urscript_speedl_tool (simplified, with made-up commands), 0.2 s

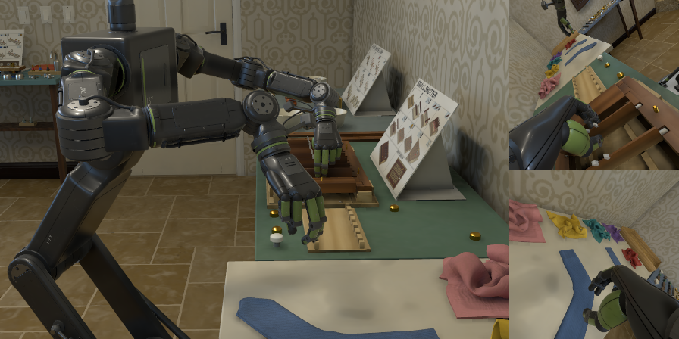R 73 433 1014, 0 100 0, 57 0 -82, 32, tips 15 24 124, 24 70 125, 6 70 125, -10 40 67, -21 39 59. L 173 531 1660, -1 100 -3, 3 3 100, 15, tips 14 -32 124, 23 -62 125, 6 -62 125, -10 -43 57, -22 -42 51. Base. Camera 588, -1 30 95, 100 2 0

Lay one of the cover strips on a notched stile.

right: speedl(in_tool([0.000, 0.000, 0.000, 0.00, 0.00, 0.00]), a=5)
right: rq_move(170)
right: set_thumb([0.000, 0.000, 0.000])
right: set_index([0.000, 0.000, 0.000])
right: set_middle([0.000, 0.000, 0.000])
right: set_ring([0.000, 0.000, 0.000])
right: set_little([0.000, 0.000, 0.000])
left: speedl(in_tool([0.000, 0.001, -0.019, 0.00, 0.00, 0.00]), a=5)
left: rq_move(213)
left: set_thumb([0.000, 0.000, 0.000])
left: set_index([0.000, 0.000, 0.000])
left: set_middle([0.000, 0.000, 0.000])
left: set_ring([0.000, 0.005, 0.008])
left: set_little([0.005, 0.011, 0.021])
set_base([0.000, 0.000, 0.00])
